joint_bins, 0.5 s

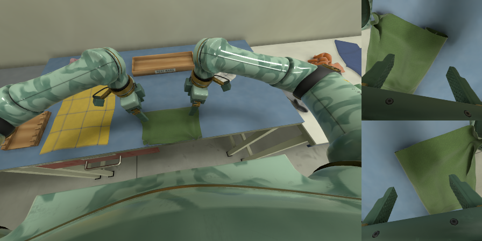R joints 72 36 -73 116 109 -110 30, 414 -97 965, 4 17 -98, -99 16 -1, 89. L joints 73 36 -75 116 109 -108 30, 415 100 963, 3 -17 -99, 99 16 0, 89. Torso joints 349. Base. Camera 126 -10 1367, 47 -7 -88, -15 -99 0

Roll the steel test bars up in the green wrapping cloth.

128 124 132 115 136 124 93 220 128 123 132 114 137 124 91 220 128 128 128 128
